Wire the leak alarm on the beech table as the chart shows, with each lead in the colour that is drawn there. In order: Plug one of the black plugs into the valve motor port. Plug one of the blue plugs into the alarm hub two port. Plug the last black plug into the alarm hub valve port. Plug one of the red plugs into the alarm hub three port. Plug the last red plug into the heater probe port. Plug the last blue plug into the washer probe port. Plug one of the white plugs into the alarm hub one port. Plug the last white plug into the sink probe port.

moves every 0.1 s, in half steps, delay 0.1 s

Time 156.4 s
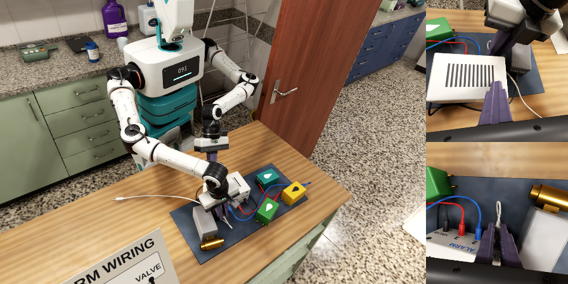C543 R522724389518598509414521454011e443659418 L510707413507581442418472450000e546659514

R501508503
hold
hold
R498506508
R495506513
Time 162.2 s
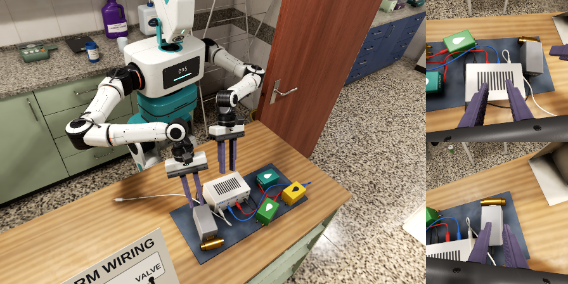C543 R495697382526588461404522486023e405651412 L527695420509587452416481449047e551650518

R414478497507566479500 L605514539514504492540
R411482502508566482500 L604514540516504493523
R410490509509566484500 L605516541519504495500
R410496518511566485500e451492518 L601518541524504498500e508498509
R405508529514566492500e473494510 L585528537526502499500e498496496
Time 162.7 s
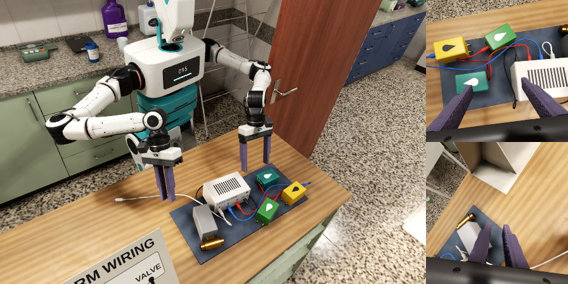C543 R471692382515587453420539546023e389650416 L555699431513593466414494450099e560650526

R401518540519566499500 L566538530523502499500
R400532551525562509500 L539540517
R399540560527558518500 L515536506504500500500
R400546567531554527500 L503522502
R404552568531550534500
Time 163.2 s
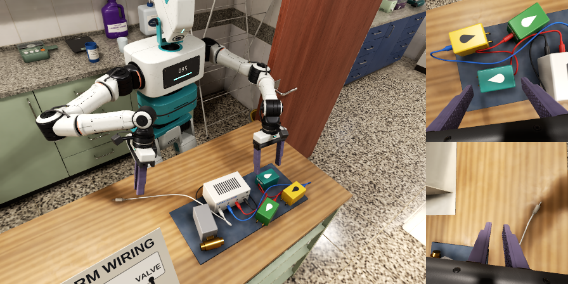C543 R444699395486594470459523588023e380650420 L567709437511597479413500451099e559651525

R423560555526538531500e500504500 Le503500502
R442566538518524522500
R461556519509512512500
R479544509506504506500
R492524502
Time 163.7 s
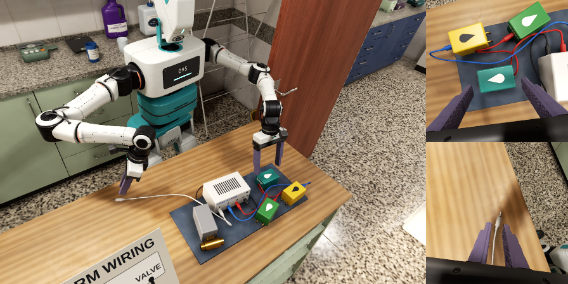C543 R427714406462592492481501598023e378652421 L567709437512597479413500451099e559651525

R500508500500500500500
hold
hold
hold
L500524500500496500500
L500548500500494500500
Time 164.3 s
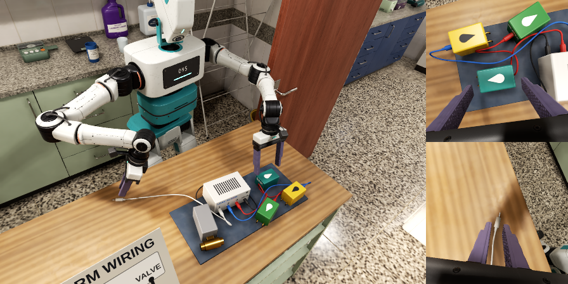C543 R426716406462592492481500598023e378653421 L567709437512597479413500451099e559651525

R500500500 L500554500500496500500
L499544497
L500526500
hold
hold
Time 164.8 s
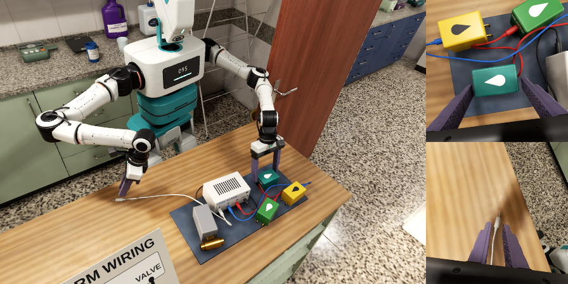C543 R426716406462592492481500598023e378653421 L567720436512597479415500448099e558657525

hold
hold
hold
L500498500
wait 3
L500500500500498500480
hold
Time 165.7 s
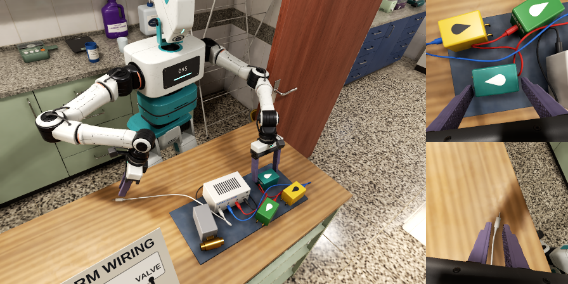C543 R426716406462592492481500598023e378653421 L567720437512597479415500448099e559657526

hold
hold
hold
hold
L498498503500504500493
L495494513500512500504
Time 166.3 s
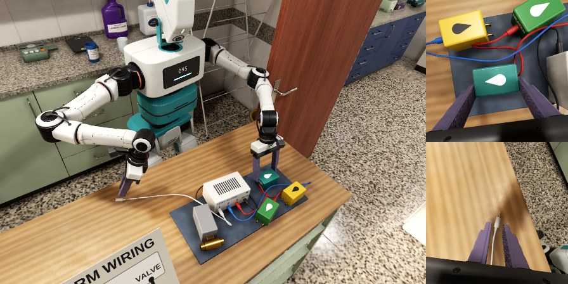C543 R426716406462592492481500598023e378653421 L567720437512597479415500448085e558657526

L493492524500518500500
L493494528500520500500
L492500526500520500500
L493506521500516500500
L495506513500510500500
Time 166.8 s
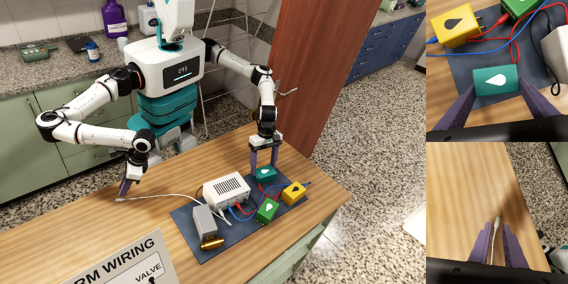C543 R426716406462592492481500598023e378653421 L565719443509597477407500463085e563657532

hold
hold
L500500500
hold
hold
R494524499500510500500 L500502500500500500514
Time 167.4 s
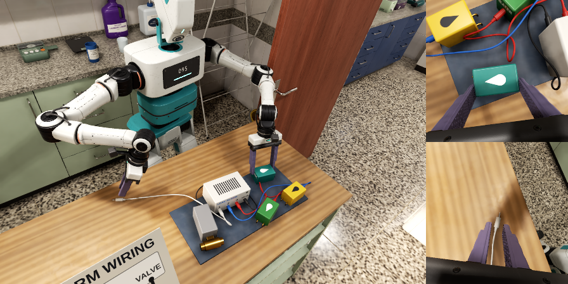C543 R426716406462592492481500598023e378653421 L565720444509597477406500465085e565658534

R488548498500520500500 L500496500
R485552498500516500500 L500476500
R488544500500508500500 L500450500
R490534501500504500500 L500442500
R493526501 L500448500
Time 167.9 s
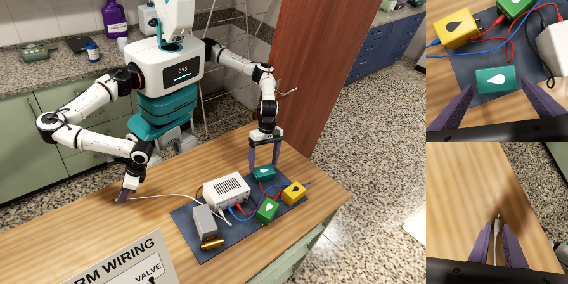C543 R424727406461592497492500600023e377655422 L565713444509597477406500465099e565655534

R497516498 L500470500
hold
L501500498
hold
hold
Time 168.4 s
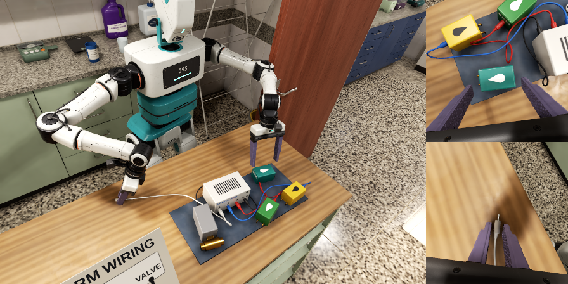C543 R423729405461592497492500600023e377655422 L565708444508597477406500465099e565652534

hold
hold
hold
L499502497
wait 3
R498506499500500500477 L501500498500500500460
L501500498500500500460
L500500500500500500460
L498500499500500500460
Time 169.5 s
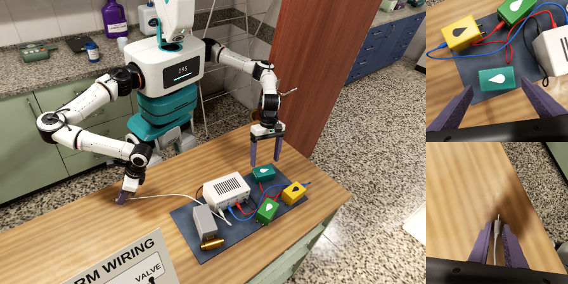C543 R423729405461592497492500600023e376655422 L565708444509597477406500465095e565652533

L501500498500500500460
L501500498500500500460
L498500499500500500460
L498502499500500500460
L501502498502500501460
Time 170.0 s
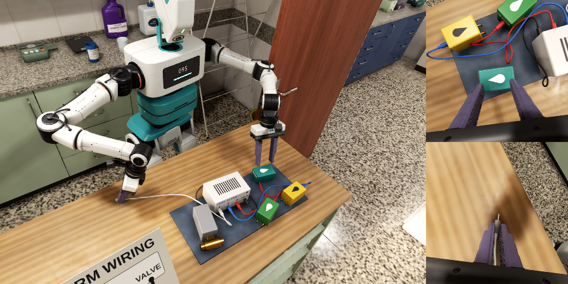C543 R423729406461592497492500600011e376655422 L565708444508597477406500465042e565652534

L501500498502500501480
hold
L498500499
hold
hold
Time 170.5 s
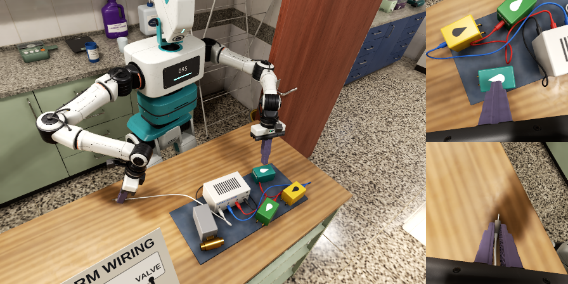C543 R423729406461592497492500600011e376655422 L565708444508597477406500465000e564652533

R501490498
R505464498
R509444500
R510440503
R506458501
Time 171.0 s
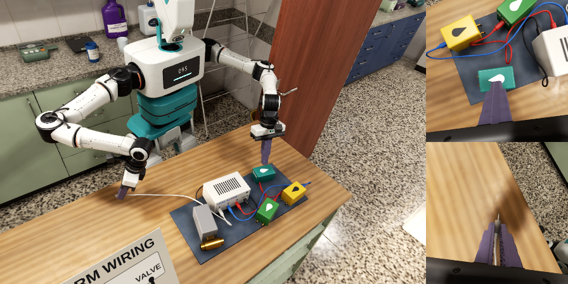C543 R424721406461592497492500600011e377654422 L565708444508597478406500465000e564652533

R503482499
R500496500
hold
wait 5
L499500502
hold
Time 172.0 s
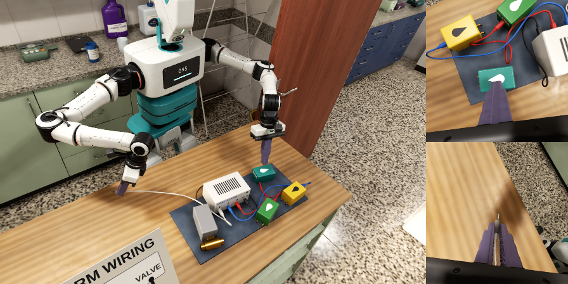C543 R425717406461592497492500600011e377653421 L565708444508597478406500465000e564652533

hold
hold
R519488504501486494500 L504498500500484504500
R540476507503470486500 L508494498500466512500
R561462509505454480500 L509490496498448520500
R575452513504440477500 L512490495500436525500
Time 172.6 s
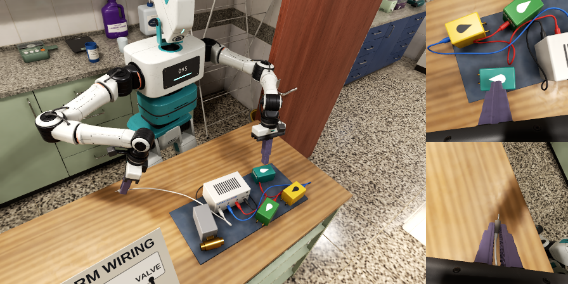C543 R429714406466594494481500598011e378653421 L566707444507597478411496454000e564652533

R584446513500432475500 L514490496503428527500
R588446515498430476500 L513488494503426527500
R590450516496428479500e522484490 L512488495504428525500e493498492
R590454516493426484500e528484486 L512494495506434522500
R591460517491426488500e537490484 L511514497506454515500
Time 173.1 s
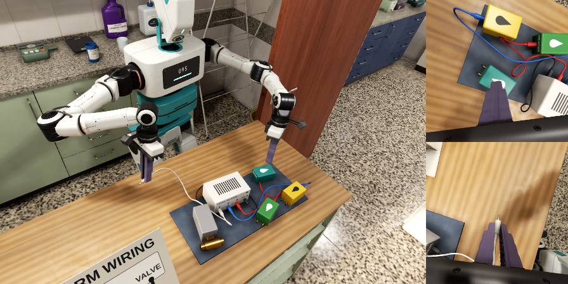C543 R452700410495598481427509568011e382650419 L569704442496598480461480410000e562651529

R590468519489426491500e547492483 L504528498502474508500
R592474520487424495500e551492483 L503522499501488503500
R592480520487424499500 L502506501
R591490522487424502500 L500500500500500500500
R591494522486424504500
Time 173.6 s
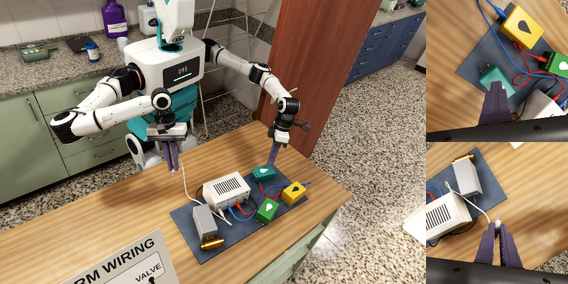C543 R477692416516596476402517502011e396647414 L570708442493598482486481403000e560653527

R591500522484426505500
R591504522483426506500
R590510524481426505500
R588514523479428504500
R588518520477430503500e558500503
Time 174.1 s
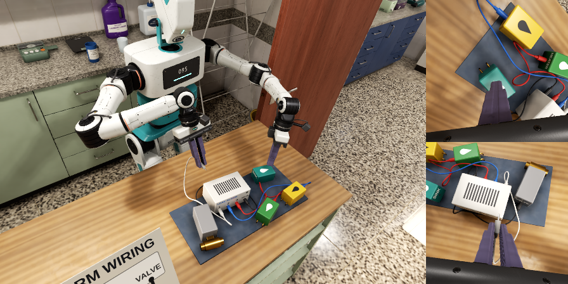C543 R502692422528593478424507435011e415648412 L570708442493598482486481403000e560652527

R588522520476430502500
R588526520474430501500
R587532522474432501500
R585536521471434502500
R583538520468436500500
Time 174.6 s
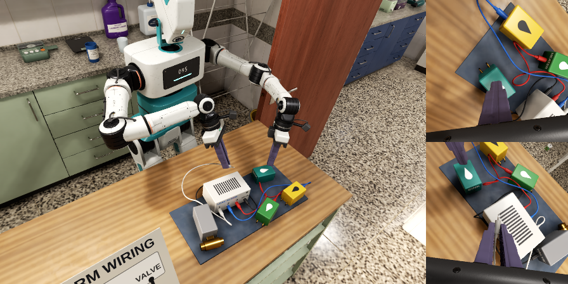C543 R526699428539590479480486403011e431650414 L570708442493598482486481403000e560653527

R581542519468438500500
R573544516470444499500
R547544511479464500500
R520542505491484500500
R506526501498494499500
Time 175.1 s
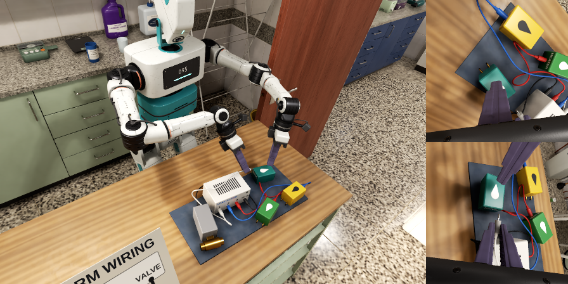C543 R546710433549584478529460413011e444654417 L571708442493598482486481403000e560653527

hold
hold
hold
hold
hold
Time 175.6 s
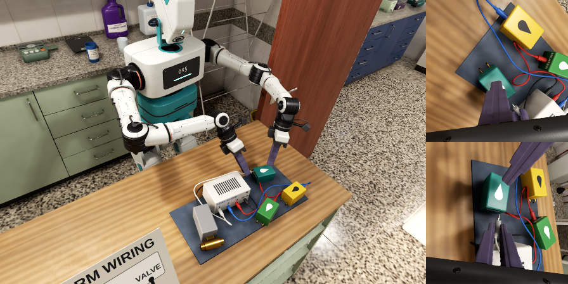C543 R547713433550584479531460414011e444656418 L570708442493598482486481403000e560653527

hold
R498500499
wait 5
R498520499 L499516502
R497538501 L499532502
R501544503e499518502 L499538502
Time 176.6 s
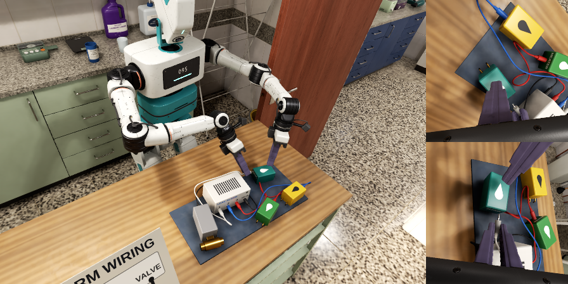C543 R546714433550584479531460414011e444657418 L570709442493598482486481403000e560653527

R503538502e505510503 L497532501
R508526502e507508504 L497526501
R511512504 L496524502502502501500
R510506503 L494532503503502502500
L491540504505500503500
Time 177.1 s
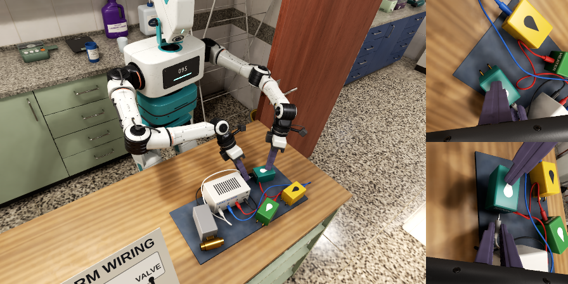C543 R547723434550584479531460414011e445660419 L570715442493598481486480403000e561656528

L491542504
hold
hold
hold
hold
R505502496
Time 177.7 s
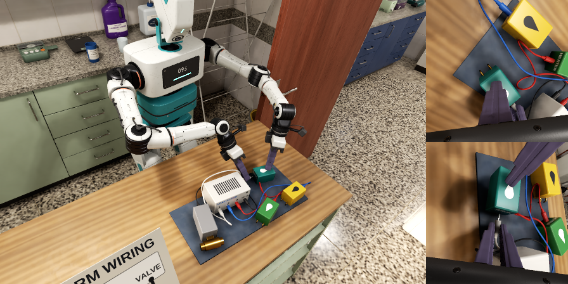C543 R548723435550584478531459414011e446660419 L570715442494598482486481403000e560656528

R506502494 L491542504505502507500
hold
hold
hold
R507504499
R509504500500500500500
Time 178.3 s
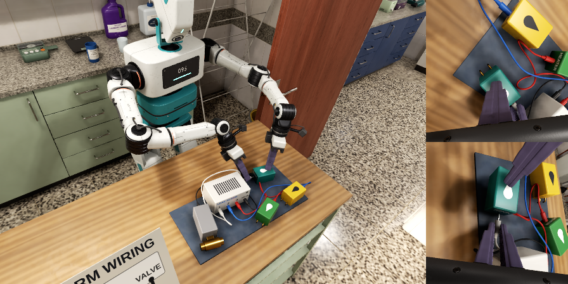C543 R548723434550584478531459414011e446660419 L570715442494598482486481403000e560656527

R511502501
R511502501501498498500
R512500502
R511498504
hold
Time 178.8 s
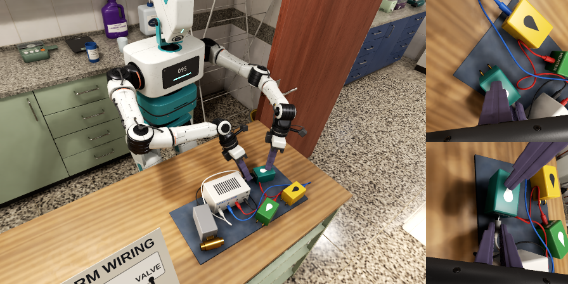C543 R550723435550584478531459414011e447660420 L570715442494598482486481403000e560656527

hold
hold
R516500504
R521500507
R523498508502498497500
R522498510
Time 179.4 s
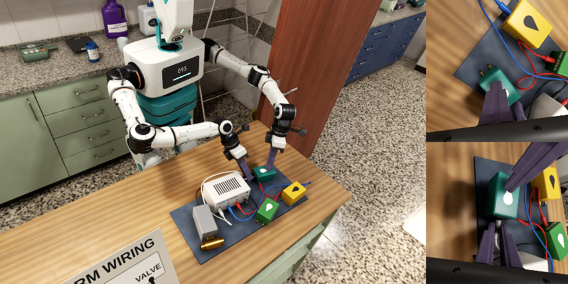C543 R551723435550584478531459414011e449660420 L570715442494598482485481403000e560656527

R525496512502496492500
R527494513502494492500
R521494512
R523494513504494493500
hold
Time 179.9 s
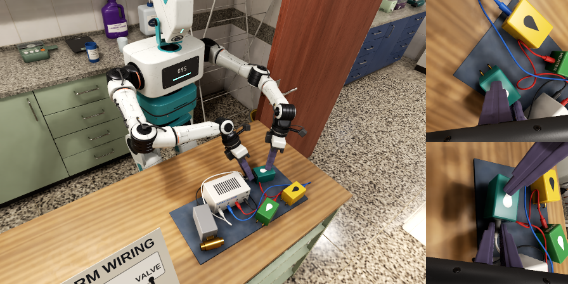C543 R552723436550584478531459414011e450661421 L570715442494598482485482403000e560656527

hold
hold
R512498507502498497500
R503502499501500498500
R500504496500500500500
R498504495
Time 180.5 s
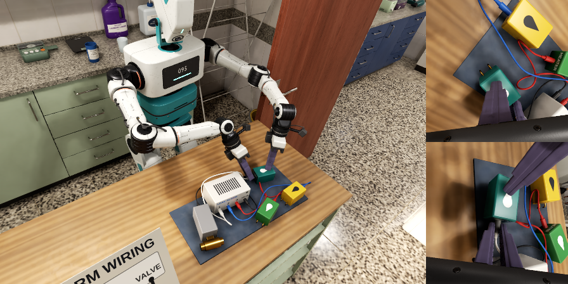C543 R552723436550584478531459414011e450661421 L570715442494598482485481403000e560656527

hold
L491542504
R504502500
R511498504501500498500
R513498505502498497500 L491542504
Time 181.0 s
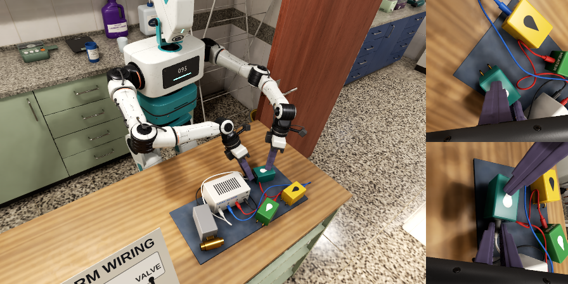C543 R552723436550584478531459414011e450661421 L570715442494598482485481403000e560656527

L491538504
R508500502501498498500 L495520502501500503500
R503502499 L500500500500500500500
R501502498501500498500 L500496500
R501502498 L500496500
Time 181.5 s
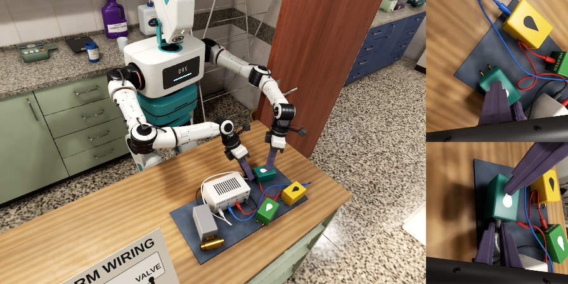C543 R552723436550584478531459414011e449661421 L570715442495598482485482403000e561656528

hold
L500498500500500500500
hold
R501502498500500500512 L501498498500500500540
L501482498
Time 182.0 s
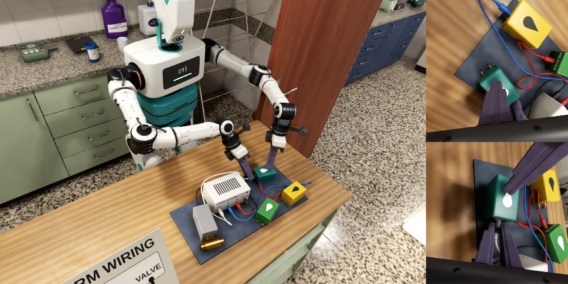C543 R552723436550584479531459414011e449661421 L570714442495598482485482403000e561655528

R498498499 L502458501498500499500
R488482505 L507434504495498493500
R478458510 L512418507491498488500
R467434509501500503500 L517412507487498483500
R458418506 L518420508486498480500
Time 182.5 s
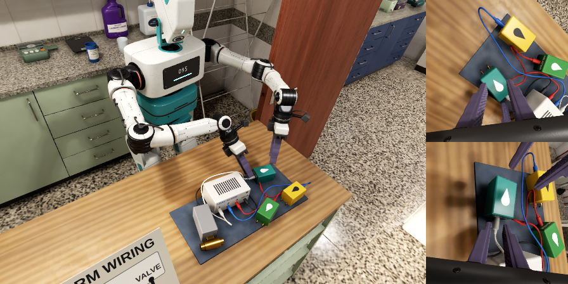C543 R549717437550584479531459414023e448659419 L572698443501597477485478404040e563649531

R444410498502500505500 L516440509488498484500
R430412490502500508500 L510458506492500491500
R427416486501500510500 L506478501496500495500
R430424486501502510500e453452489
R444440489502502508500 L500502500
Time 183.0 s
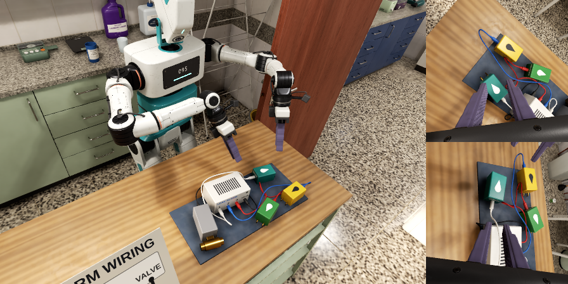C543 R534695435547586479533461414023e437647415 L575685445512594469483471406040e567643538

R463460493503500506500 L500502500500500500500
R481480496
hold
hold
hold
hold
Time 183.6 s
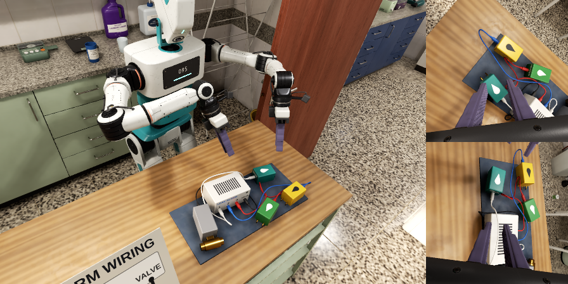C543 R525685433543588480534464413023e430641414 L575686445512594469483471406040e567643538

hold
R496500502
hold
hold
hold
hold
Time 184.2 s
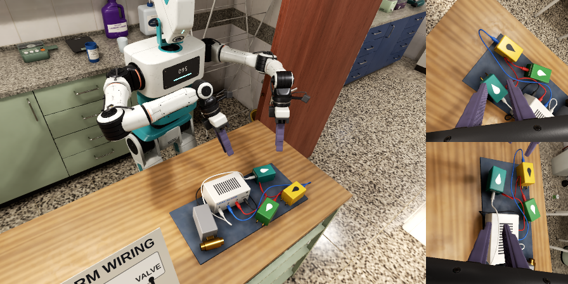C543 R525685434543588480534464413023e430641414 L575686445512594469483471406040e567643538

hold
hold
hold
hold
hold
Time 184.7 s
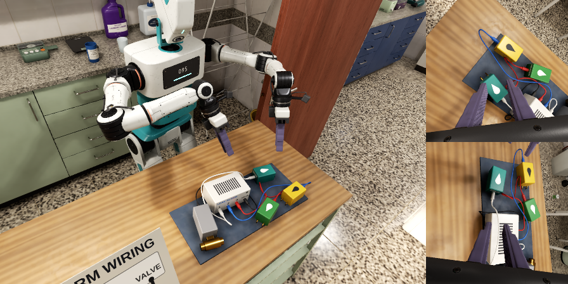C543 R525685434543588480534464413023e430641414 L575686445512594469483471406040e567643538

done
